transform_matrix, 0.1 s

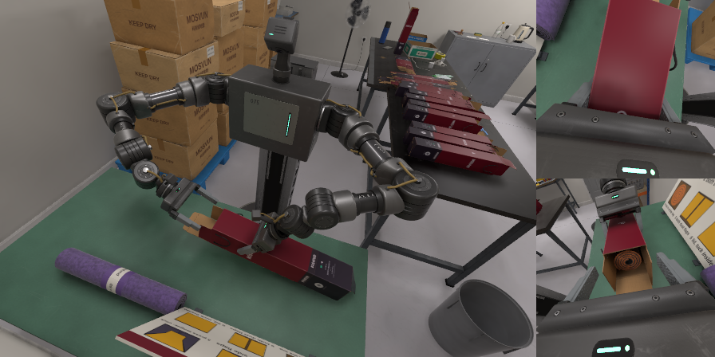R 529 -41 170, -6 90 -43, 100 7 0, 102. L 520 101 107, 5 -66 -75, -100 -8 0, 85. Base. Camera 934 274 786, -70 -22 -68, -37 92 9
right matrix: -0.031 0.998 -0.063 0.529 0.433 0.070 0.899 -0.041 0.901 0.001 -0.434 0.170; gripper: 0.102
left matrix: 0.055 -0.997 0.052 0.520 -0.747 -0.076 -0.660 0.101 0.662 -0.003 -0.749 0.107; gripper: 0.085
base: 0.000 0.000 0.000

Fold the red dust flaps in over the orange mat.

right matrix: -0.032 0.998 -0.062 0.529 0.432 0.070 0.899 -0.038 0.901 0.002 -0.433 0.169
left matrix: 0.055 -0.997 0.052 0.520 -0.753 -0.076 -0.654 0.102 0.656 -0.003 -0.755 0.108; gripper: 0.075
